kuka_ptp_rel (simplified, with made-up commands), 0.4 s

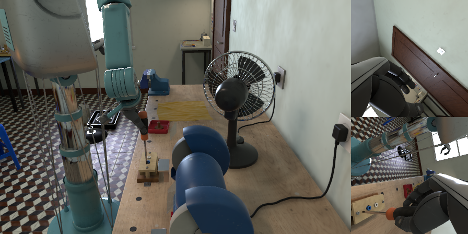R joints -47 92 -60 62 -137 -80 147, 52 -613 205, 47 -6 -88, 16 99 2, 21, tips 19 29 124, 21 65 125, 3 66 125. L joints 32 57 -98 118 -55 -94 114, 380 298 254, 71 25 -65, -64 -13 -75, 31, tips 15 -24 124, 21 -70 126, 4 -70 125. Torso joints 596. Base. Camera -322 -1303 577, 54 74 -41, 80 -59 -2

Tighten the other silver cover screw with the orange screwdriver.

R: GRIP(6.6)
L: GRIP(30.9)
